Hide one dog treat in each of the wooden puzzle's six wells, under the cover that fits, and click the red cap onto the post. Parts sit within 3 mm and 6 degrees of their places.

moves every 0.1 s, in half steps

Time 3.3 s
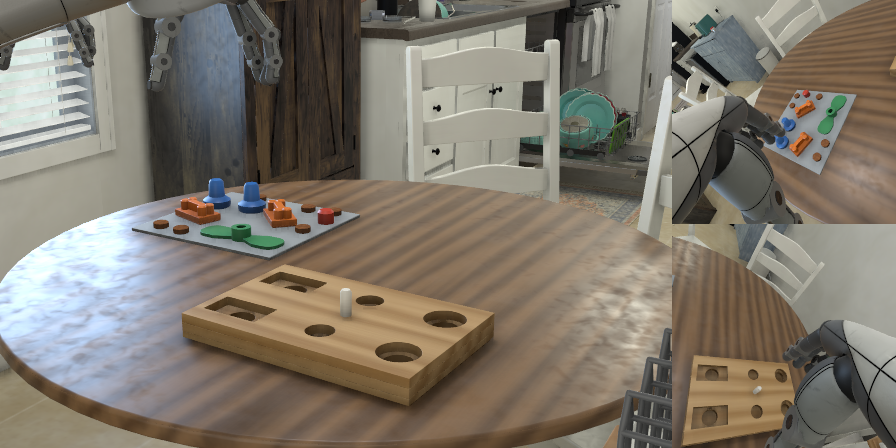C517 R464533508500600500592500538104t509490633i525612635m507613635r489613631e470495416 L389541607500600500408500462104t509510633i525388635m507387635r489387631e298547598

R500498497 L498498496
B504503499
B516509497
B529517494
B537523492
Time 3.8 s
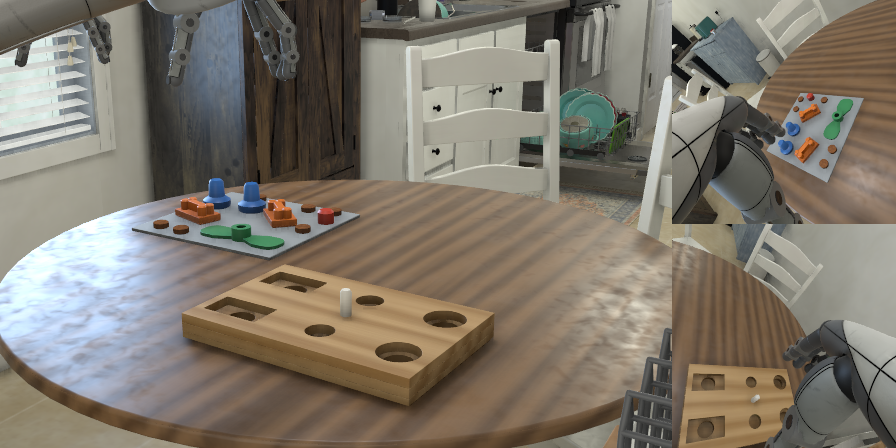C517 R471533513500600500593500537104t509490633i525612635m507613635r489613631e474495421 L397541614500600500407500463104t509510633i525388635m507387635r489387631e304547604

B539524491
B535520493
B523513495
R491492486 L492488487
hold
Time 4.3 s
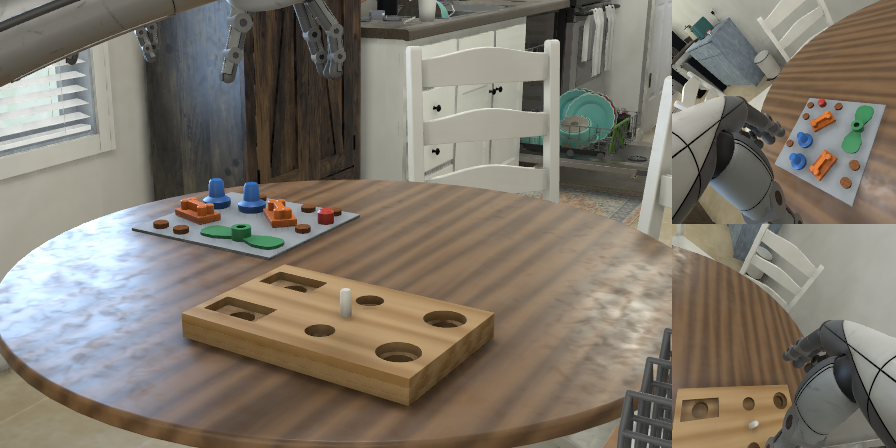C517 R481533523500600500594500535104t509490633i525612635m507613635r489613631e484495431 L409541625499600500406499465104t509510633i525388635m507387635r489387631e318547619

hold
hold
hold
hold
hold
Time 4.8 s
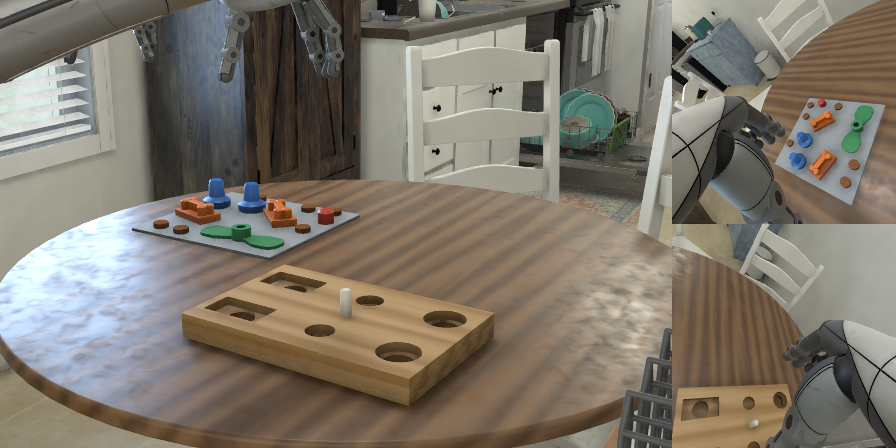C517 R481534523500600500594500535104t509490633i525612635m507613635r489613631e484495431 L409541625499600500407499465104t509510633i525388635m507387635r489387631e318547618

hold
hold
hold
hold
Li498500500m499510500r500504501
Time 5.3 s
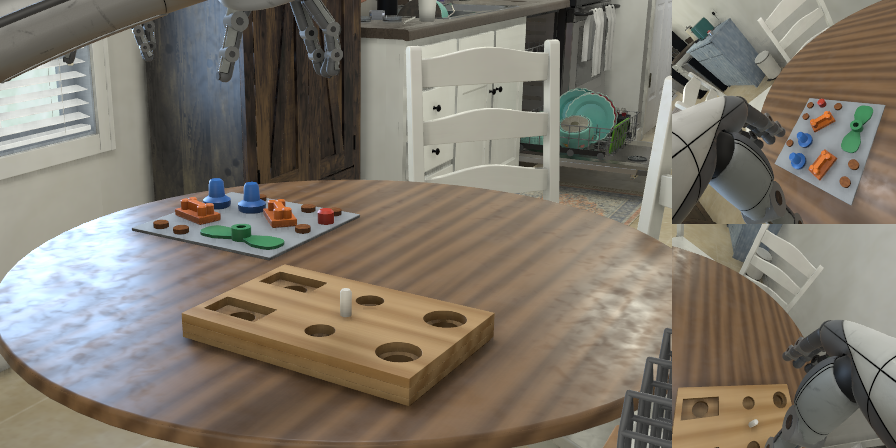C517 R481533523500600500594500535104t509490633i525612635m507613635r489613631e484495431 L409541625500600500407500465104t509510633i525388635m506388635r489387631e318547618

Li495500500m498537491r499525499
Li493500500m499558467r499561478
Li494500500m501548451r501562450
Lm501524462r502535446
Lm501506484r502508466
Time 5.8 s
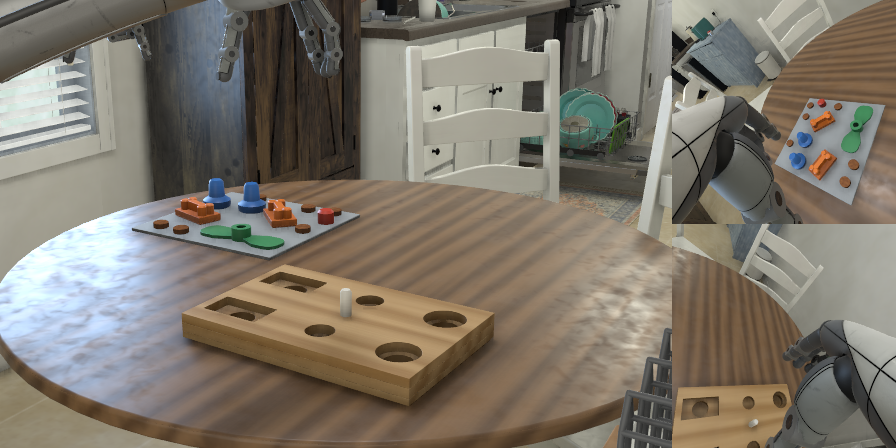C517 R481533523500600500594500535104t509490633i525612635m507613635r489613631e484495431 L409541625500600500407500465073t509510633i517388634m506452586r489457579e318547618

Lm501502493r500499489
Lm500500494r500500496
Lm500500496
R501498488500502500500 L500504497500502500500t501495501i500508501
R509498472500504500500 L507520498500504500500t501492501i499511501
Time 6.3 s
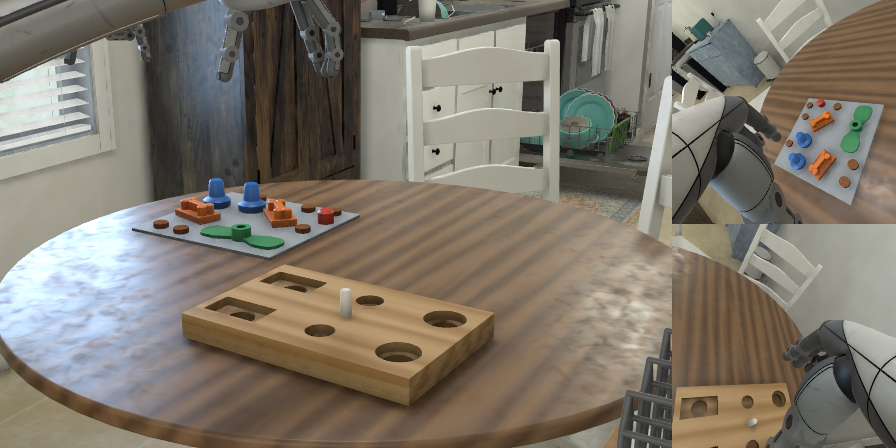C517 R481533521500600500594500535104t509490633i525612635m507613635r489613631e484495431 L409542625500600500406500465067t509507634i517394635m506453581r489457572e318547618

R516498452500508500500 L514540498500506500500t502490501i500512501
R523498432500512500500 L521556496500510500500t502490500i500510500
R528498416500514500500 L525570496501512498500t502491499i500510496
R535498404500514500500 L527584498501512498500t502491496i500510492
R537498398500512500500 L530592497500512500500t502491493i500505495
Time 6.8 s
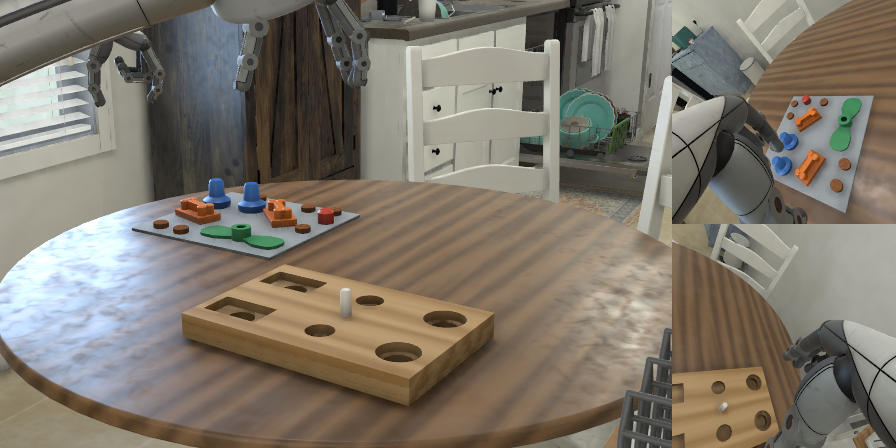C517 R489533501500600500597500524104t509490633i525612635m507613635r489613631e484495413 L416561625499600499403499475041t512490632i516412629m506453581r489457572e317556616

R538498393500512500500 L531594498500512500500t501495495i500503496
R538498393499514502500 L528592499501510498500t501496496i500501499
R538498396499514502500 L526594499501510498500t500496500i500505498m500500499r500500499
R537498398498514499500 L523596500501512498500t500500499i500500499r500499500
R537498395498514499500 L521596498501512498500t500499500i500501500r500499500
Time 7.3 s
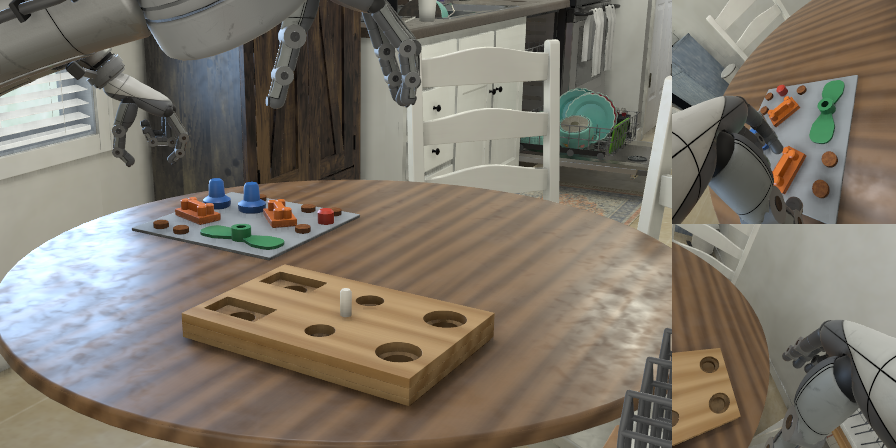C517 R500533473500600500599499511104t509490633i525612635m507613635r489613631e479498386 L424588625499600499401499486035t513485627i516415627m506453580r489456571e318569612

R537500395499514502500 L516590499501512498500t500501499i500498500r500500501
R537500395499514502500 L510578497501512498500t500500499m500500501r500501500e506544479
R538498396498514499500 L504562498501510498500t500500499
R539498394498514499500 L501542498501508498500
R537498395500514500500 L498522499
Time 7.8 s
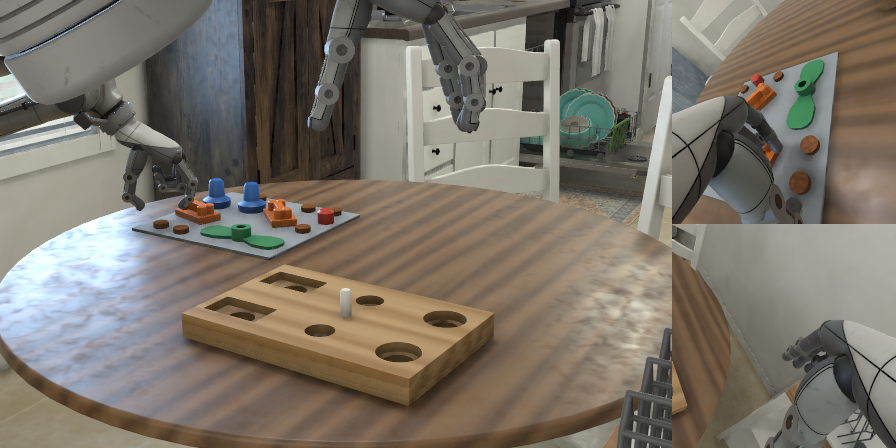C517 R510533447500600500600500500104t509490633i525612635m507613635r489613631e467500363 L426604625500600500400500495035t514485626i516414627m506453581r489457571e319578608

R537498395500514500500 L498508499
R535500401500514500500
R531500416498514499500 L498498499
R524498435498512499500
R515498456498510499500
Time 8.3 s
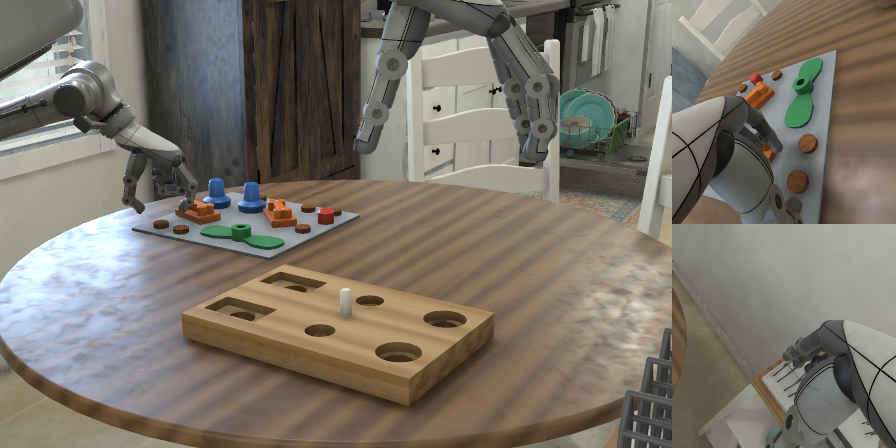C517 R519533422500600500599500486104t509490633i525612635m507613635r489613631e455501350 L426606625500600500400500495035t514485626i516414627m506453581r489457571e318579607

R506498475500508500500
R501498488
hold
hold
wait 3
R496498499 L497496498
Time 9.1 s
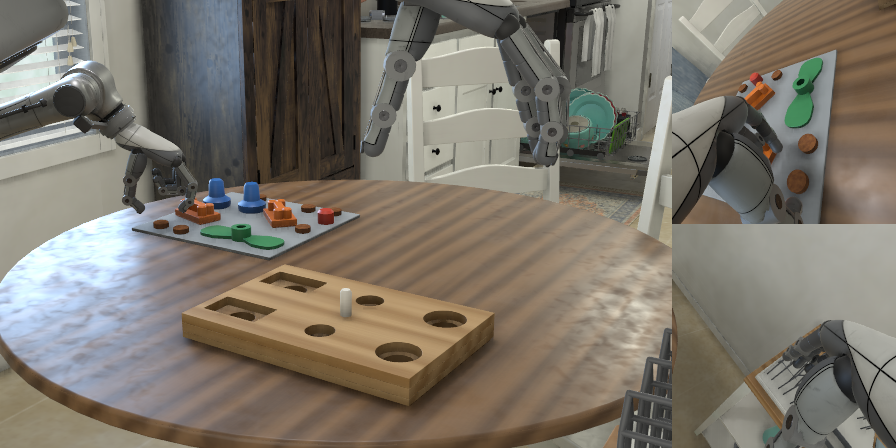C517 R520533420499600500599501484104t509490633i525612635m507613635r489613631e453501349 L426606625500600500400500495035t514485626i516414627m506453581r489457571e318579607

hold
hold
hold
L500514500t501497497i500503497
L499528502t501494496i500507496
R498498499 L497530500t502491497i501509498
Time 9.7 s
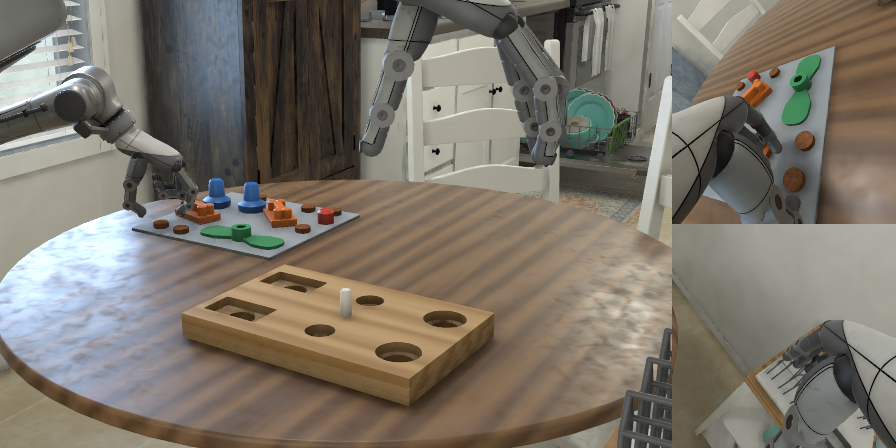C517 R520533420499600500599501484104t509490633i525612635m507613635r489613631e453501349 L426609625500600500400500495030t514481623i516418624m506453581r489457571e318580607

L497524500t501491499i501510500
L498516499i501510500
L498508499i501510500
Lt501497500i501506500
L498500499t501494500i501505500
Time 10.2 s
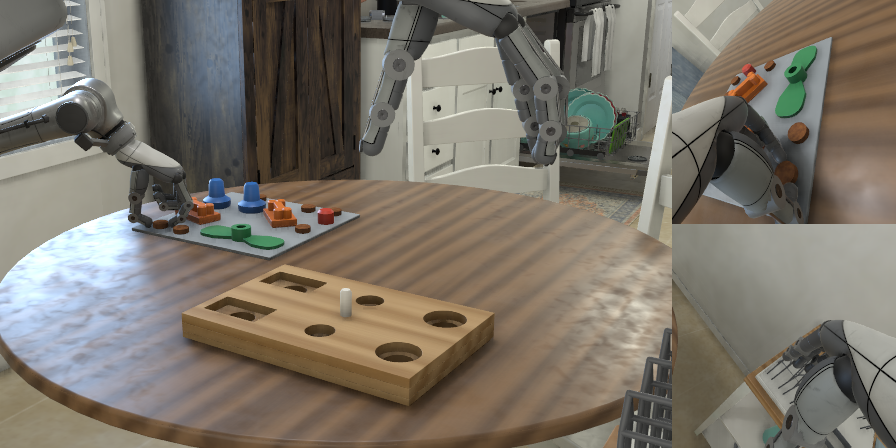C517 R520533420499600500599501484104t509490633i525612635m507613635r489613631e453501349 L426613625500600500400500495014t516472622i518432624m507453580r489457571e318582605

Lt501495500
Lt500499499i500503499m500500499
Lt500497498i501506497m500500497r500499498
L498498499t500494498i501508497m500500496r500500497
L498492499t500493499i501506498r500500497
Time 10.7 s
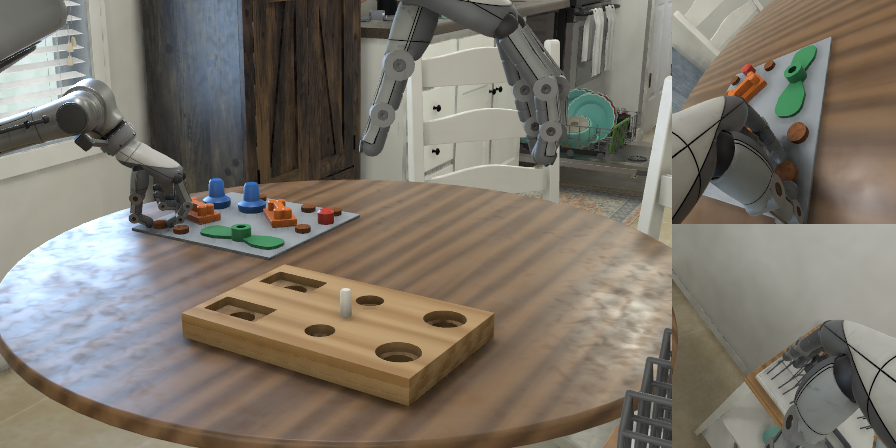C517 R520533420499600500599501484104t509490633i525612635m507613635r489613631e453501349 L426613625500600500400500495011t516471622i519434623m507453578r489456570e318582605

L498476499i501506498m500500497r500500497
L502462494500502500500m500500497r500500497
L514452478m500500497r500500497
L527448460500502500500m500500497r500499497
L540456440500504500500
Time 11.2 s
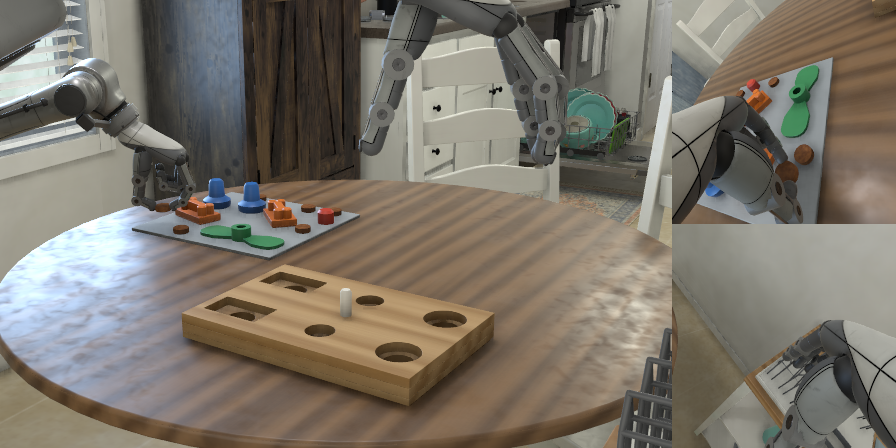C517 R520533420499600500599500484104t509490633i525612635m507613635r489613631e453501349 L429603621500600500400500496011t516471622i519434624m507453573r489456565e321578609

L551464426500506500500m500500497r500499497e559506515
L556472419
L555480417500504500500m500499497r500499498
L555486417498506499500
L557490415498506499500
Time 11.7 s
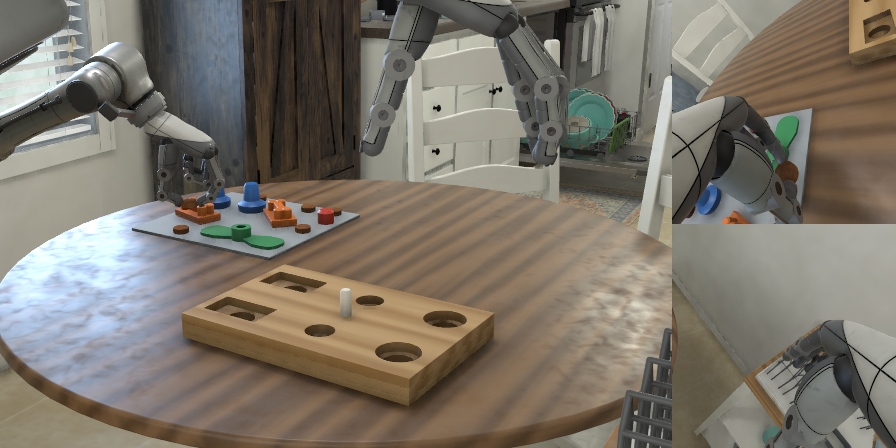C517 R520533420499600500599500484104t509490633i525612635m507613635r489613631e453501349 L444597599499600500400499501011t516471622i519434624m507452569r489454561e339580612

L557494415498504499500t501493498m500499499r500499499
L557496415498504499500e589526485
L555496417500506500500e591526479
L557498418500506500500
L558498416498506499500
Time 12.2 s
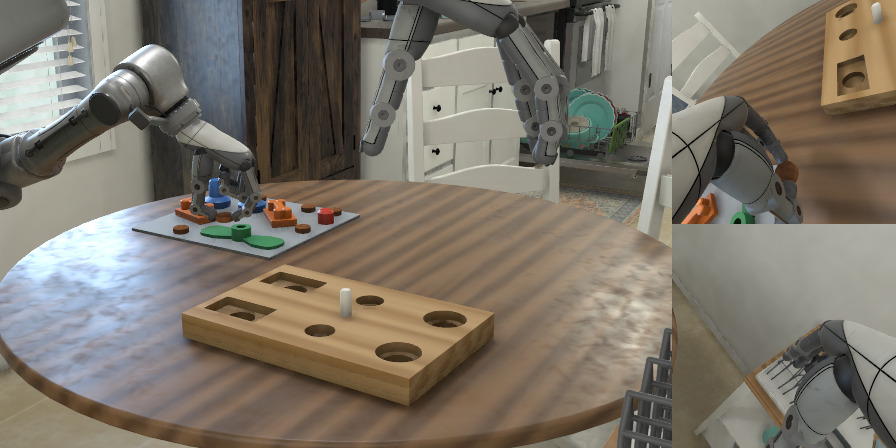C517 R520533420499600500599500484104t509490633i525612635m507613635r489613631e453501349 L460596576499600500400499505012t516470622i519434624m507451568r489454560e363586607

L555500417
L555500417500504497500
L555502417501506498500
L555504417501506498500
L554506418498504499500
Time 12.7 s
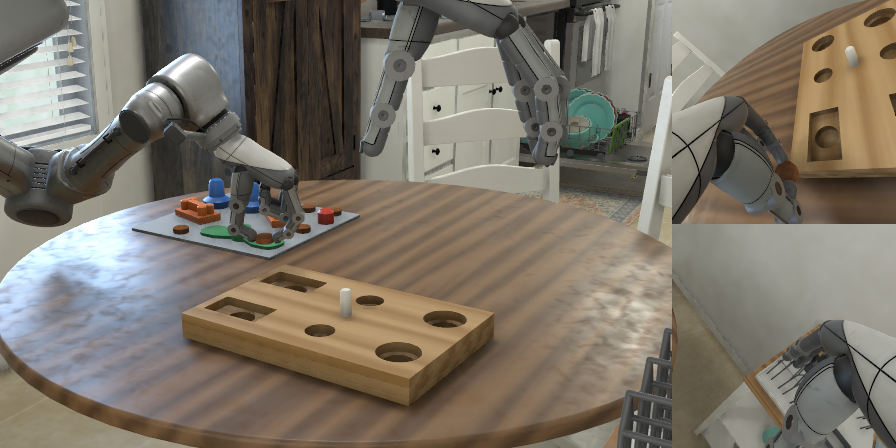C517 R520533420499600500599501484104t509490633i525612635m507613635r489613631e453501349 L476597553499600501400499510012t516470622i519434624m507451568r489454560e387589597

L546510429498504499500
L537512445500506497500
L522516467
L508518486498502499500
L500512497
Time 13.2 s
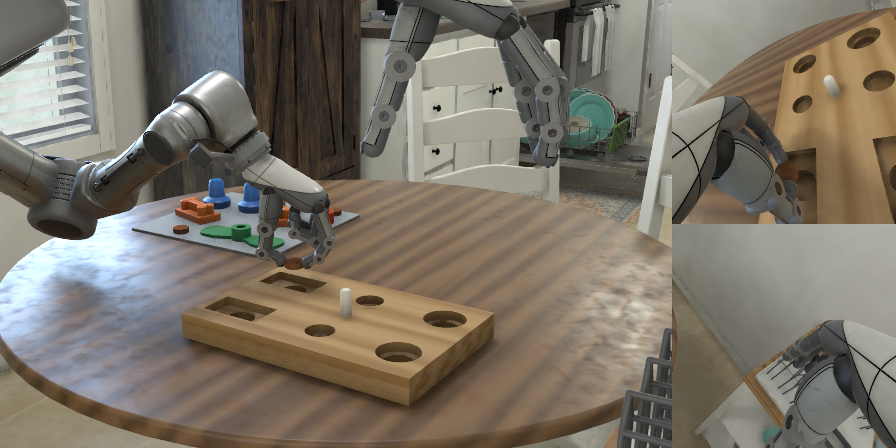C517 R520533419499600500599501484104t509490633i525612635m507613635r489613631e453501349 L485601541499600500401499513012t516470622i519434624m507451568r489454560e397591589

hold
hold
L497498500
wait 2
L498498503
hold
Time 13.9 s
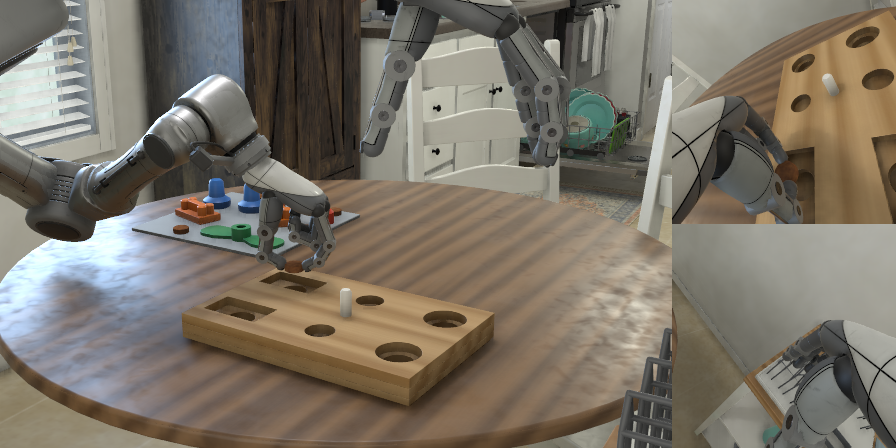C517 R520533420499600500599501484104t509490633i525612635m507613635r489613631e453501349 L485602541500600500401500513012t516470622i519434624m507451568r489454560e396592589

hold
hold
L494512501
L492524501
L492524501
L494520501
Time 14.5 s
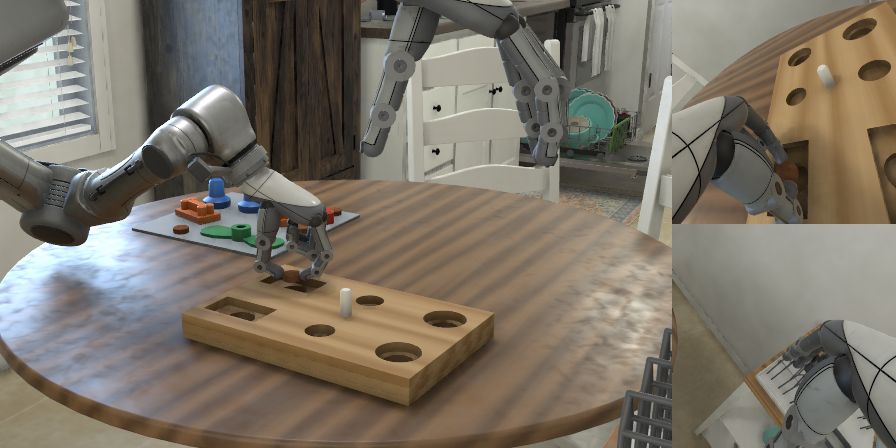C517 R520533420499600500599501484104t509490633i525612635m507613635r489613631e453501349 L484606541499600500401499513012t516470622i519434624m507451568r489454560e394594589

L497510500
hold
hold
L498500503t500497499i500503499
Lt500499500i500501500
L498500503t500501500i500499500
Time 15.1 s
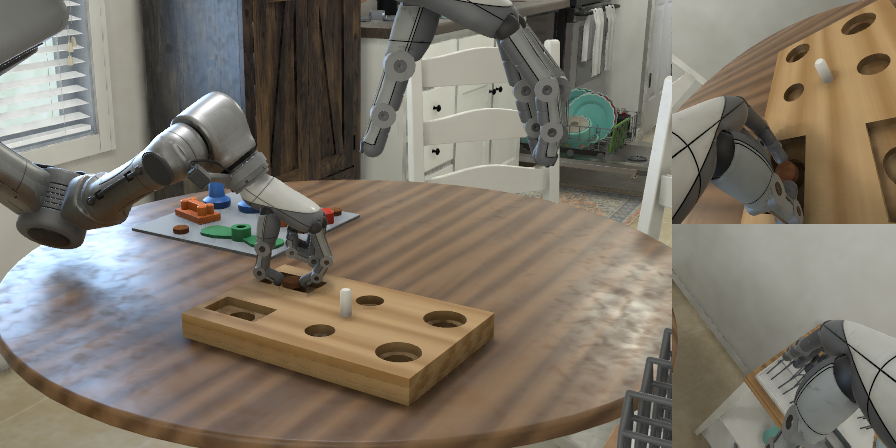C517 R520533420499600500599501484104t509490633i525612635m507613635r489613631e453501349 L484607541500600500401500513013t516471622i518433624m507451568r489454560e393594589

hold
Lt500501500i500499500
L499496502t500501500i500499500
L498482506t499505500i499495500m500500501r500500501
L500470517t499508500i499489500m500501505r500502505
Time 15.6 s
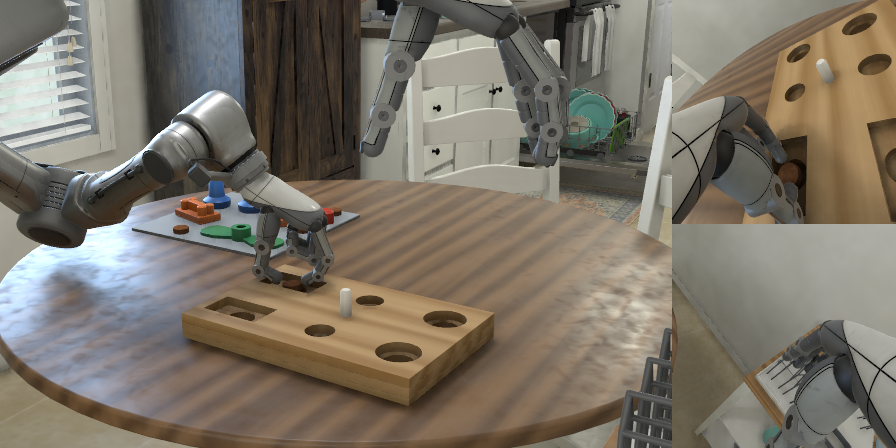C517 R520533420499600500599501484104t509490633i525612635m507613635r489613631e453501349 L484606542499600500401500513017t516474622i518430624m507451568r489454560e393594589

L505470544500498500500t498510502i498487499m500501506r500503507
L510476570500492500500t498510506i499488503m500500506r500502507
L511484591500488500500t498508505m500500506r500501505
L512490604500486500500t500502501m500501505r500500504
L512492607500486500500m500501504
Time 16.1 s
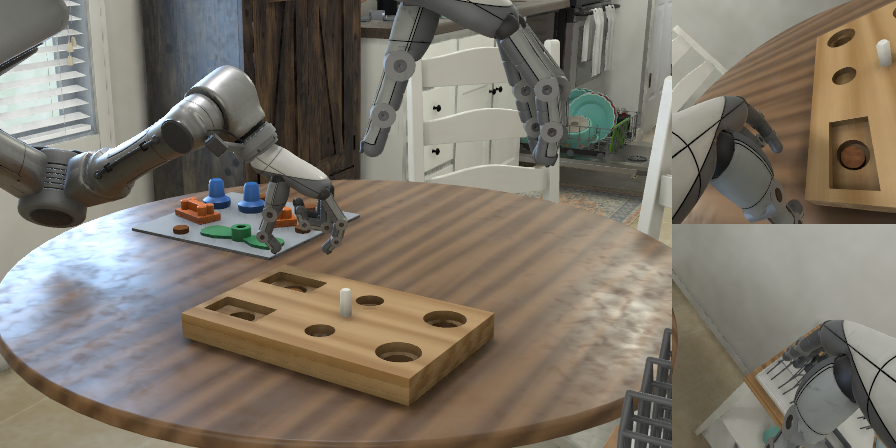C517 R520533420499600500599501484104t509490633i525612635m507613635r489613631e453501349 L487601558499600500400499507037t513487628i517415627m507452577r489457569e390588597

L515494606501484498500t501498498
L515494606501484498500
L512496607501484498500
L512498607501484498500
L514498608501484498500
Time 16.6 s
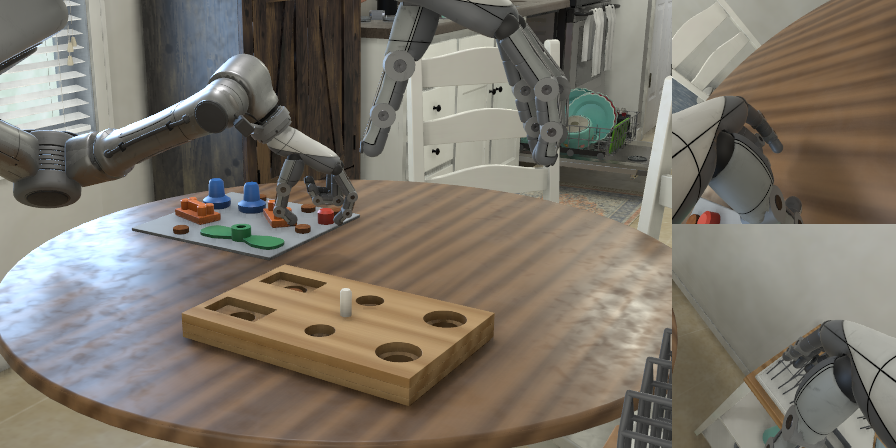C517 R520533420499600500599501484104t509490633i525612635m507613635r489613631e453501349 L491600590499600499400499491035t514485625i517414627m507453580r489456571e386582603

L515498606501486498500
L513500605501486498500
L513502605503484500500
L513502605503484500500
L513504605501484498500
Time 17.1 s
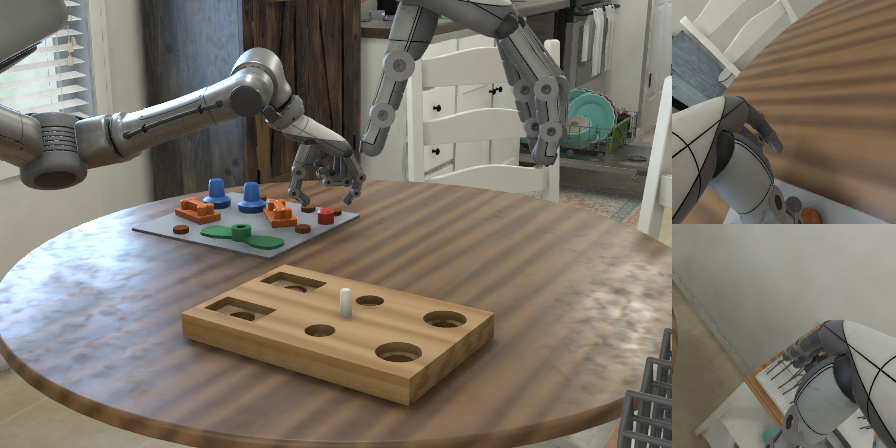C517 R520533420499600500599500484104t509490633i525612635m507613635r489613631e453501349 L495601617499600499402499479035t514485625i517414627m507453580r489456571e388575606

L515506604501484498500
L511510591503484500500
L509512572503486500500
L505516544504488498500
L503518520504490498500
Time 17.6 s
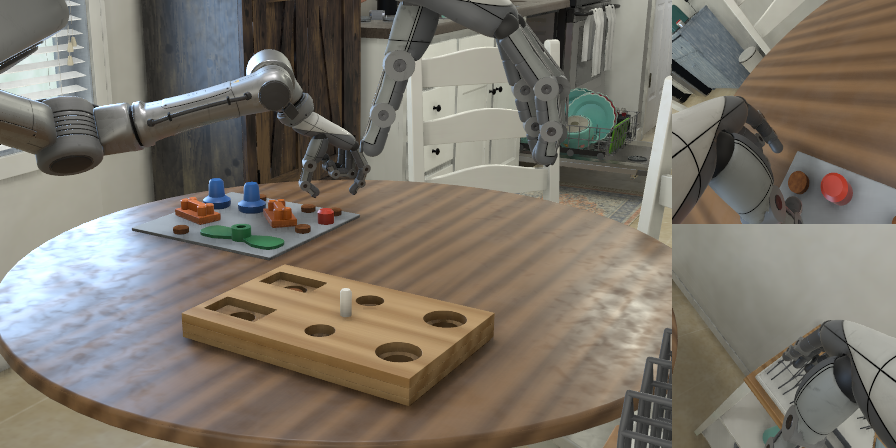C517 R520533420499600500599500484104t509490633i525612635m507613635r489613631e453501349 L499604641499600499407499464035t514485625i517414627m507453580r489456571e393570606

L501510506
L500502500
hold
hold
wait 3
L500498497
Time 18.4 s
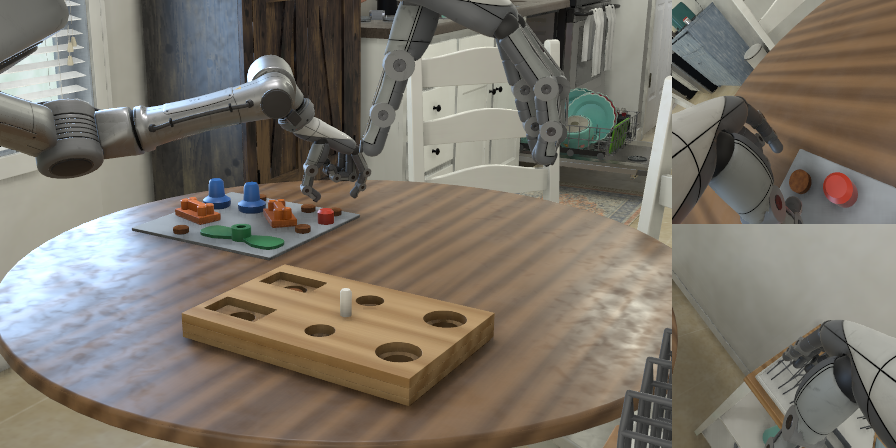C517 R520533420499600500599501484104t509490633i525612635m507613635r489613631e453501349 L499606642500600500407500462035t514485625i517414627m507453580r489456571e394571606

hold
hold
hold
L497512498t501497497i500503496
L495526496t501494497i500506497
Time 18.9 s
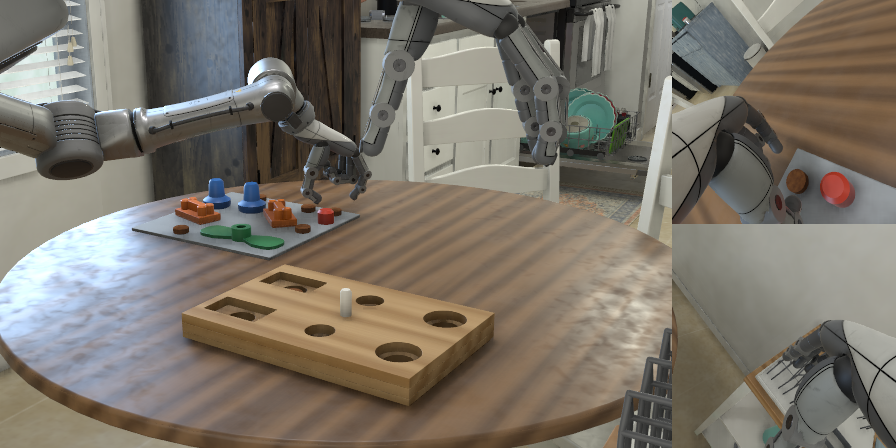C517 R520533420499600500599501484104t509490633i525612635m507613635r489613631e453501349 L499608642499600500407500462031t514483624i517417625m507453580r489456571e394572605

L497530498t502491498i501509498
L497524498t502491499i501510500
L496516499i501510500
L497508500t501496500i501510500
Lt501496500i501506500
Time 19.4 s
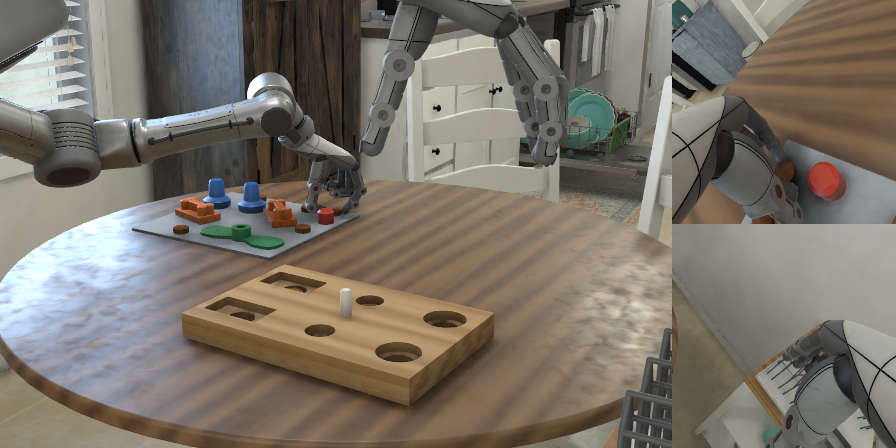C517 R520533420499600500599501484104t509490633i525612635m507613635r489613631e453501349 L499613642500600500407500462014t516472622i518432624m507453580r489456571e393574604

Lt501493500i500505500
Lt500499500i500501500
Lt500498499i501504498r500500499
L498498499t500495498i501507496m500500497r500500497
L497482498t500494498i501508497
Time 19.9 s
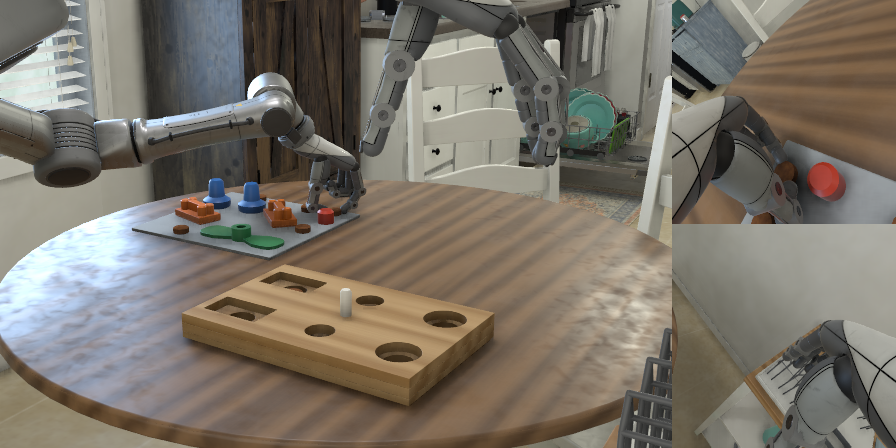C517 R520533420499600500599501484104t509490633i525612635m507613635r489613631e453501349 L499612642499600500407500462011t516471622i519434623m507453578r489456569e393574604

L499462492t500493499m500500496r500500497
L500450470t500493498m500500497r500500497
L503450447t500493498m500500497r500500497
L505456424t500493498m500500497r500499497
L507464408
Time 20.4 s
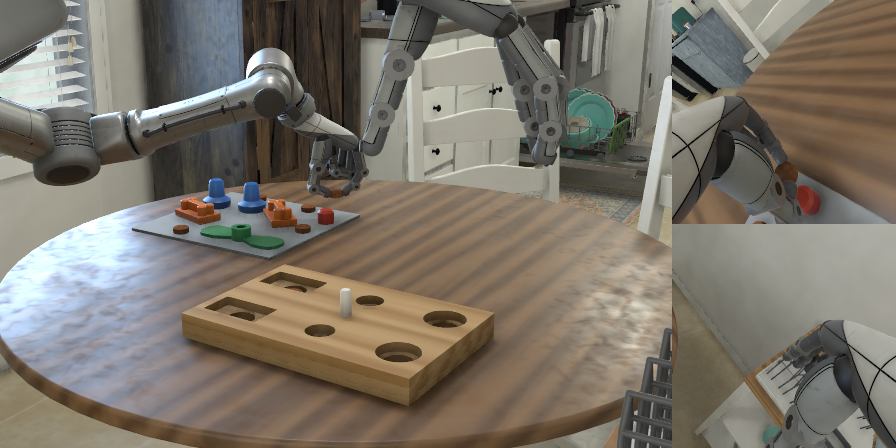C517 R520533420499600500599501484104t509490633i525612635m507613635r489613631e453501349 L500601628500600501407500462011t516471622i518434623m507453573r489456564e393574605

L509476399t500493498m500500497r500499497
L508484396497500500500
L508488393t500493498m500500497r500499497
L507490395499500502500
L507494395t500493499m500499498r500499498e529514472
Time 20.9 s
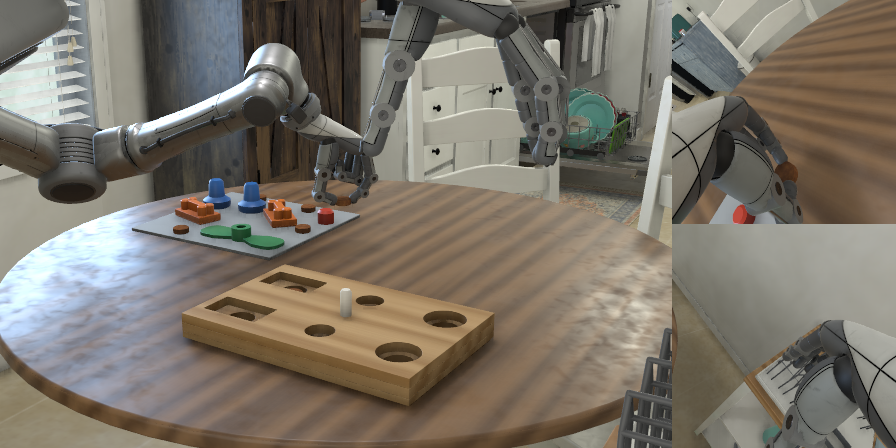C517 R520533420499600500599501484104t509490633i525612635m507613635r489613631e453501349 L503597600500600500408500462011t516471622i518434624m507453569r489454561e397579599

L508494396e530512470
L508496396
L507498395
L507498395
L508500396
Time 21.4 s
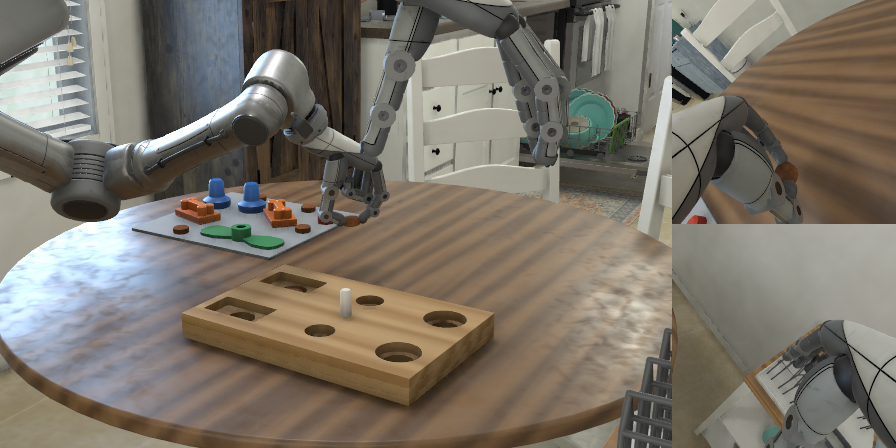C517 R520533420499600500599501484104t509490633i525612635m507613635r489613631e453501349 L505596572500600500408500462011t516471622i518434624m507452568r489454560e405584589

L508500396
L508500396
L507502398e539506449
L505504396t500493498e537504448
L507504398e538504443
